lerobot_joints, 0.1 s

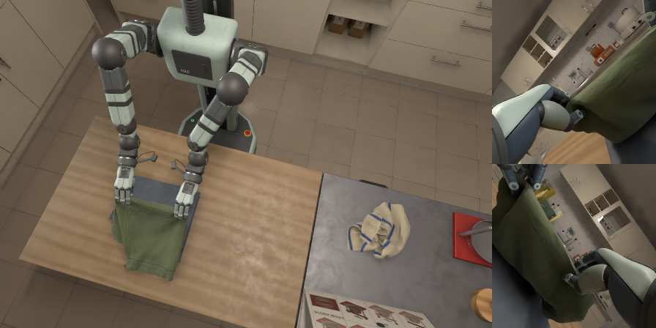R joints 131 -9 9 104 4 49 -5, 647 -86 135, 62 4 -78, 75 24 61, 1, tips 17 38 102, 17 53 106, 5 49 105, -11 43 101. L joints 127 1 25 103 29 52 11, 649 102 136, 64 -6 -77, -77 -6 -63, 1, tips 17 -37 102, 17 -53 106, 4 -48 106, -10 -42 101. Torso joints 663. Base. Camera 820 348 1142, -37 -7 -93, -24 97 3
{"right_j1.pos": 131.2, "right_j2.pos": -8.8, "right_j3.pos": 9.1, "right_j4.pos": 103.6, "right_j5.pos": 3.7, "right_j6.pos": 48.5, "right_j7.pos": -5.1, "right_grip.pos": 1, "right_thumb_x.pos": 17.3, "right_thumb_y.pos": 37.6, "right_thumb_z.pos": 102.2, "right_index_x.pos": 17.2, "right_index_y.pos": 52.9, "right_index_z.pos": 106.2, "right_middle_x.pos": 4.6, "right_middle_y.pos": 48.6, "right_middle_z.pos": 104.8, "right_ring_x.pos": -10.6, "right_ring_y.pos": 42.5, "right_ring_z.pos": 100.8, "left_j1.pos": 126.6, "left_j2.pos": 1.1, "left_j3.pos": 24.6, "left_j4.pos": 102.9, "left_j5.pos": 28.8, "left_j6.pos": 51.8, "left_j7.pos": 11.2, "left_grip.pos": 1, "left_thumb_x.pos": 17.4, "left_thumb_y.pos": -37.1, "left_thumb_z.pos": 101.5, "left_index_x.pos": 17.5, "left_index_y.pos": -53.0, "left_index_z.pos": 105.9, "left_middle_x.pos": 4.0, "left_middle_y.pos": -47.6, "left_middle_z.pos": 105.8, "left_ring_x.pos": -9.6, "left_ring_y.pos": -41.8, "left_ring_z.pos": 100.8, "t1.pos": 663.1, "forward.pos": 0.0, "left.pos": 0.0, "turn_left.pos": 0.0}

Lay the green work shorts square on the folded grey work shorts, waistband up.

{"right_j1.pos": 130.1, "right_j2.pos": -8.6, "right_j3.pos": 10.5, "right_j4.pos": 106.1, "right_j5.pos": 6.4, "right_j6.pos": 53.0, "right_j7.pos": -3.7, "right_grip.pos": 0, "right_thumb_x.pos": 19.1, "right_thumb_y.pos": 71.6, "right_thumb_z.pos": 78.2, "right_index_x.pos": 16.4, "right_index_y.pos": 23.8, "right_index_z.pos": 91.2, "right_middle_x.pos": 4.1, "right_middle_y.pos": 37.3, "right_middle_z.pos": 98.4, "right_ring_x.pos": -9.4, "right_ring_y.pos": 40.1, "right_ring_z.pos": 100.0, "left_j1.pos": 125.2, "left_j2.pos": 1.3, "left_j3.pos": 25.5, "left_j4.pos": 105.1, "left_j5.pos": 31.6, "left_j6.pos": 55.7, "left_j7.pos": 13.3, "left_grip.pos": 0, "left_thumb_x.pos": 18.8, "left_thumb_y.pos": -69.4, "left_thumb_z.pos": 78.6, "left_index_x.pos": 16.4, "left_index_y.pos": -25.1, "left_index_z.pos": 92.1, "left_middle_x.pos": 4.1, "left_middle_y.pos": -33.2, "left_middle_z.pos": 98.0, "left_ring_x.pos": -9.5, "left_ring_y.pos": -38.8, "left_ring_z.pos": 99.4, "t1.pos": 663.1, "forward.pos": 0.0, "left.pos": -0.1, "turn_left.pos": 0.0}
